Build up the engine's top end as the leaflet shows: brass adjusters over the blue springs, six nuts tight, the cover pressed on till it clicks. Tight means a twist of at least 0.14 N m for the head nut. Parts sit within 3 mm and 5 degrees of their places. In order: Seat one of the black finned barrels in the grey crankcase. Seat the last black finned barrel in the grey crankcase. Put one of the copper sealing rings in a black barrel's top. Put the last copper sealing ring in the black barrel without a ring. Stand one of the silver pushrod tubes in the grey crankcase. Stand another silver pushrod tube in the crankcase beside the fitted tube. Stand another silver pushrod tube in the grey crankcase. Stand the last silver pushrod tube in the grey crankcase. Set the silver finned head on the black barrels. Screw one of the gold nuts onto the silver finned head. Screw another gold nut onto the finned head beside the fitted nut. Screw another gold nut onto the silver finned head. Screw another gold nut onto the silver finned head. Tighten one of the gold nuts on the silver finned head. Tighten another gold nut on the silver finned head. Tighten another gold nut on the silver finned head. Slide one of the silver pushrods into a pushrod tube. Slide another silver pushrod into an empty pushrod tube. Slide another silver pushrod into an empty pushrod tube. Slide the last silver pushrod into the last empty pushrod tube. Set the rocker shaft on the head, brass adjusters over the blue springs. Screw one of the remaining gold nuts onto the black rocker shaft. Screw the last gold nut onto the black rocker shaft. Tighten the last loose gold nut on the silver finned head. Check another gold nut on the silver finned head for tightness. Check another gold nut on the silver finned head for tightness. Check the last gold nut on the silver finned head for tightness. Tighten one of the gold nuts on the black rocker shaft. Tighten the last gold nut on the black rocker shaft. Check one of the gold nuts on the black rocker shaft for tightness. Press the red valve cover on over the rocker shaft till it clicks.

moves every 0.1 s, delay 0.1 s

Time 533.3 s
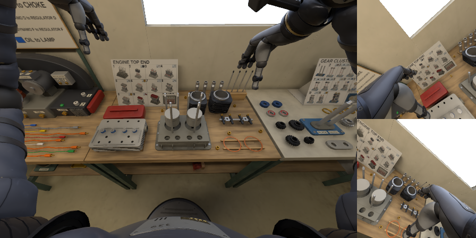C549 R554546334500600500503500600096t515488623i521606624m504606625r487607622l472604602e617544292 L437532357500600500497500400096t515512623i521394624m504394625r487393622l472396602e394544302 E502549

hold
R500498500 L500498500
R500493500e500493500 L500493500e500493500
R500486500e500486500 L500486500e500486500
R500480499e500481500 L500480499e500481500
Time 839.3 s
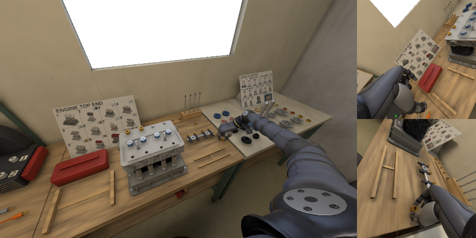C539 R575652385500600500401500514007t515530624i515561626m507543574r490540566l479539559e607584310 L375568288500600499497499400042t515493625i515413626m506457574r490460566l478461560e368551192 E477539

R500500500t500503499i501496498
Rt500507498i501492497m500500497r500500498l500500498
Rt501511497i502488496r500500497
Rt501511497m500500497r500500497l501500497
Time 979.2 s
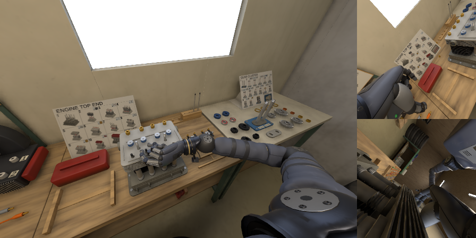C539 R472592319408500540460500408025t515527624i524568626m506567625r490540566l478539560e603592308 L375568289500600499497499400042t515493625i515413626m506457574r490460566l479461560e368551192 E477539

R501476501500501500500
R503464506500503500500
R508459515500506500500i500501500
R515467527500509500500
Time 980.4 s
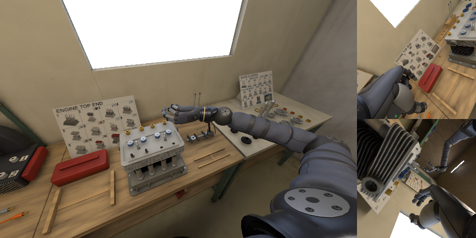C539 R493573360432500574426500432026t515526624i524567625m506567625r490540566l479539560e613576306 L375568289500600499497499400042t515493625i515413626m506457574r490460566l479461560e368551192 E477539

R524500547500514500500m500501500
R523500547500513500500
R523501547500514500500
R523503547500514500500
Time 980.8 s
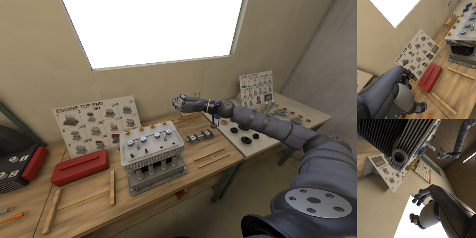C539 R504573382448500586414500448026t515526624i524567625m506568625r490540566l479539560e613575307 L375568289500600499497499400042t515493625i515413626m506457574r490460566l479461560e368551192 E477539

R523506547500514500500
R523512546500513500500
R522518544500513500500
R521525542500513500500
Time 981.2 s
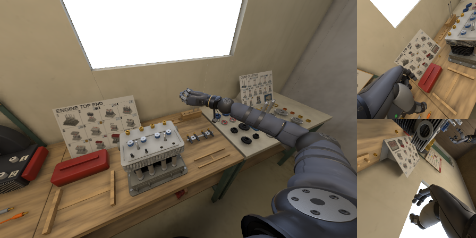C539 R515577402466500594406500466026t515526624i524567625m506568625r490540566l479539560e610576310 L375568289500600499497499400042t515493625i515413626m506457574r490460566l479461560e368551192 E477539

R519530539500512500500
R518533538500512500500
R518534537500512500500
R517534537500511500500
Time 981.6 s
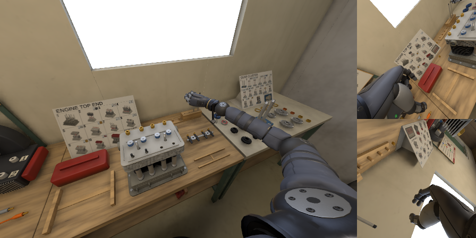C539 R523589420484500599401500484026t515526624i524567625m506568625r490540566l479539560e603585312 L375568288500600499497499400042t515493625i515413626m506457574r490460566l479461560e368551192 E477539

R517534537500511500500
R514530534500510500500
R511523530500508500500
R506512526
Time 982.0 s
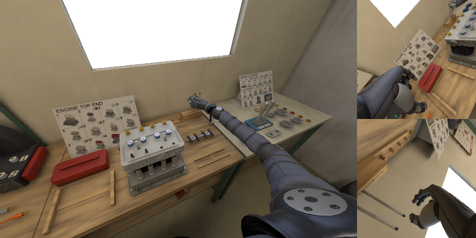C539 R531603435498500600400500498026t515526624i524567625m506568625r490540566l479539560e590597315 L375568288500600499497499400042t515493625i515413626m506457574r490460566l479461560e368551192 E477539

R503504522
R501500513
hold
R500499499500501500500
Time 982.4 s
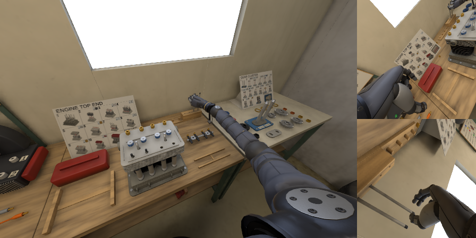C539 R532606443501500600400500501026t515526624i524567625m506568625r490540566l479539560e580599319 L375568288500600499497499400042t515493625i515413626m506457574r490460566l479461560e368551192 E477539

R500499499
hold
hold
hold
R501499507
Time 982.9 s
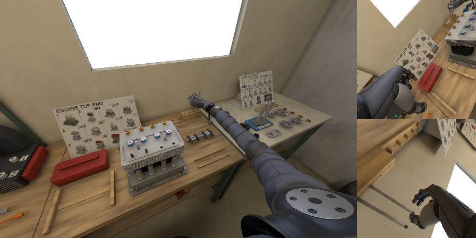C539 R532605443501500600400500501026t515526624i524567625m506568625r490540566l479539560e580599319 L375568288500600499497499400042t515493625i515413626m506457574r490460566l479461560e368551192 E477539

R502499514
R501499518
R500500516
R500500509
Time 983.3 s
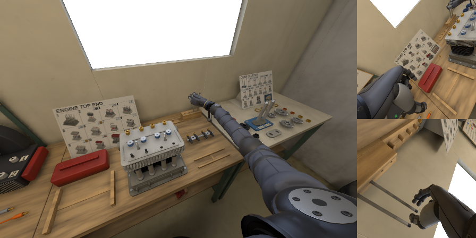C539 R532605449501500600400500501026t515526624i524567625m506568625r490540566l479539560e575597323 L375568288500600499497499400042t515493625i515413626m506457574r490460566l479461560e368551192 E477539

hold
R501500500
Rt500504500i500497500m500496500
Ri500496500m500495500
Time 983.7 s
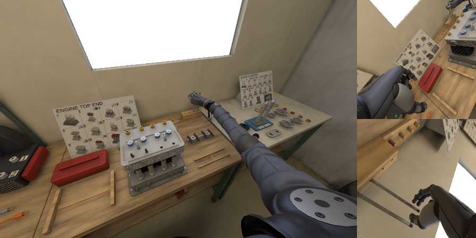C539 R533605450501500600400500501026t515526624i524567625m506568625r490540566l479539560e571595325 L375568289500600499497499400042t515493625i515413626m506457574r490460566l479461560e368551192 E477539

Rt500504500i500496500m500495500
Rt500504500i500496500m500495500
Ri500496500m500495500
Rt500504500i500496500m500495500
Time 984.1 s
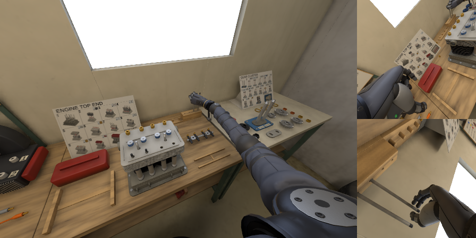C539 R532605450501500600400500501014t515532624i524561625m506561625r490540566l479539560e571595325 L375568289500600499497499400042t515493625i515413626m506457574r490460566l479461560e368551192 E477539

Rt500504500i500496500m500495500
Rt500504500i500496500m500495500
Rt500504500i500496500m500495500
Rt500499500i500495500m500500499
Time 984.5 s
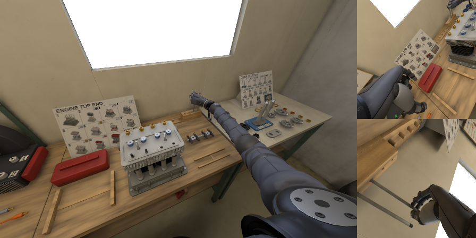C539 R533605450501500600400500501005t515535624i524556625m506555626r490540566l479539560e571595325 L375568288500600499497499400042t515493625i515413626m506457574r490460566l479461560e368551192 E477539

Ri499495500
Rt501505499i499499500m500497499
Rt501512497i499498499m500494499r500500498l500500498
Rt502516495i499496497m500492497r500500497l501500497
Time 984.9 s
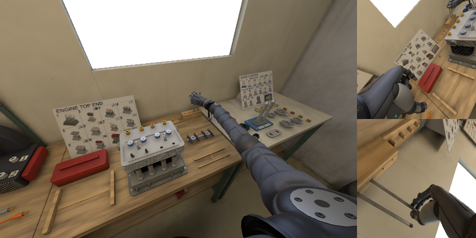C539 R533605450501500600400500501004t515535625i524554626m506554625r490540566l478539560e571595325 L375568288500600499497499400042t515493625i515413626m506457574r490460566l479461560e368551192 E477539

Rt501516495i498494497m499492496r500500497
Ri498493497m499491496r500500497l501501497
Rr500500497
Rm500495497r500500497l501501498
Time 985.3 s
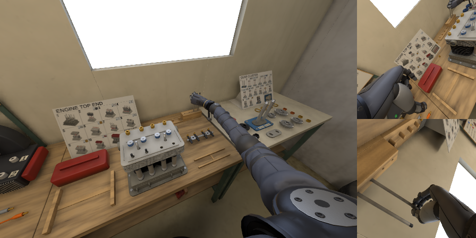C539 R533605450502500600400500502000t515541623i523553625m506551625r490540562l479539556e571595325 L375568288500600499497499400042t515493625i515413626m506457574r490460566l479461560e368551192 E477539

Rr500500497l500500498
Rl500500498
Rr500501497l500500498
Rt501508497i499496498m500496498r500501498
Rt500503499i500499499m500499499r500500501l500500501
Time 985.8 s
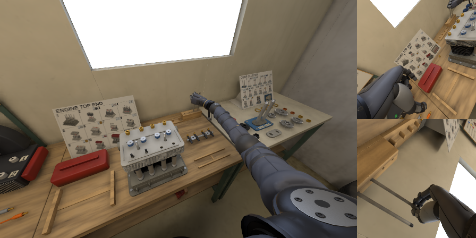C539 R533605450501500600400500501000t515541623i523553624m506551624r490541558l479540552e571595325 L375568288500600499497499400042t515493625i515413626m506457574r490460566l479461560e368551192 E477539

Rt500499500i500501500m500501500
Rt500498500i500502500m500502500
Rt500497500i500503500m500503500
Rt500496500i500504500m500504500
Rt500490500i500508501m500512500r500500502l500500502
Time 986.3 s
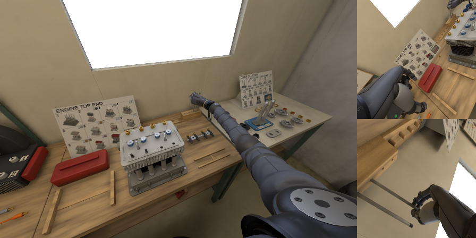C539 R533605450501500600400500501003t515537624i523556624m507554625r490540559l478540554e571595325 L375568288500600499497499400042t515493625i515413626m506457574r490460566l479461560e368551192 E477539

Rm500510501l500500503
Rt500495501i501505501r500500502l500500503
Rr500500502l500500502
Rr500500502l500500502
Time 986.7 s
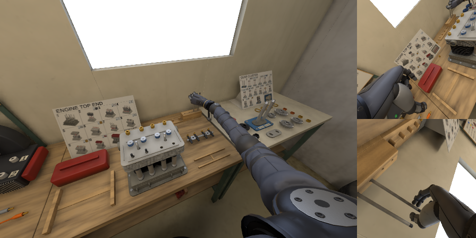C539 R533605450501500600400500501020t515529624i524564626m507565625r490540562l478540557e571595325 L375568288500600499497499400042t515493625i515413626m506457574r490460566l479461560e368551192 E477539

Rr500500502
Rr500500502
Rr500500502l501500501
Rr500500502
hold
R500500497l500499501
R500500495t500505500i500495500m500495500
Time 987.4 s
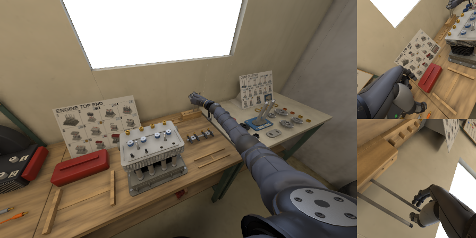C539 R533605450501500600400500501020t515529625i524564626m507565626r490540566l479540559e571595325 L375568288500600499497499400042t515493625i515413626m506457574r490460566l479461560e368551192 E477539

Rt500506500i500494500
R500499499t500506500i500494500m500494500
Rt500506500i500494500m500494500
Rt500505500i500494500m500494500
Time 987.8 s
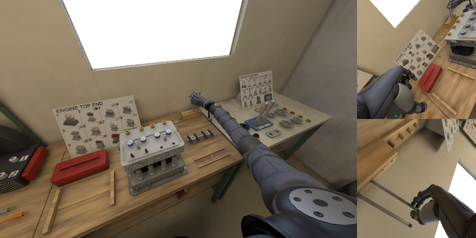C539 R533605449501500600400500501008t515535625i524558626m507559626r490540566l479539560e573596324 L375568289500600499497499400042t515493625i515413626m506457574r490460566l479461560e368551192 E477539

Rt500506499i500493499m500494499
Rt500505499i499497499m500498499
Rt501511496i498495498m499497498r500500499l500500498
Rt502516494i498493497m499495497r500500497l501500497
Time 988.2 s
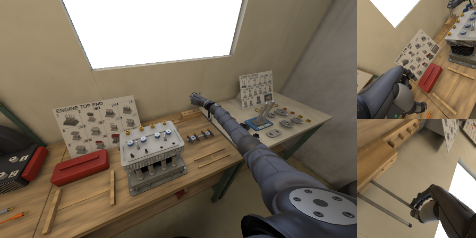C539 R533605449501500600400500501004t515536625i524555626m507555626r490540566l479539560e573596324 L375568289500600499497499400042t515493625i515413626m506457574r490460566l479461560e368551192 E477539

Rt502516494i498492497m499493497
Rr500500497l501501497
Rr500500497
Rm500493496l500500498
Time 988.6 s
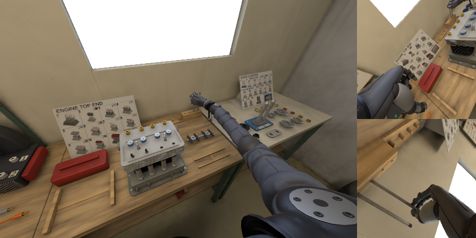C539 R533605449501500600400500501001t515539624i524555626m506555626r491540562l479539556e573596324 L375568288500600499497499400042t515493625i515413626m506457574r490460566l479461560e368551192 E477539

Rr500500497l500500498
hold
Rt501514495i498491497r499501497l500501498
hold
